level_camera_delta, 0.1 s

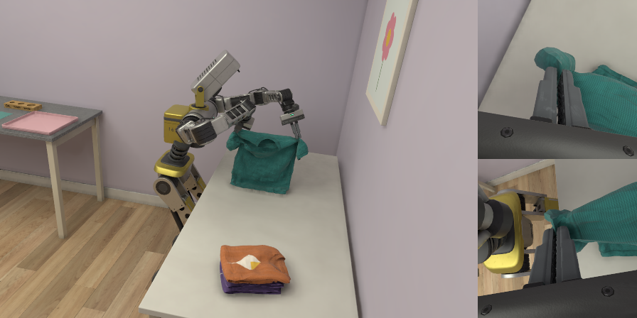R 43 653 1776, -18 75 63, 95 29 -8, 2. L 345 651 1750, 38 84 -40, -93 36 -11, 4. Base. Camera 1735, 3 41 91, 100 -8 0

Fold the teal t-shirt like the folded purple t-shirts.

R503521526498500499498 L503521522505501502502 B500500500
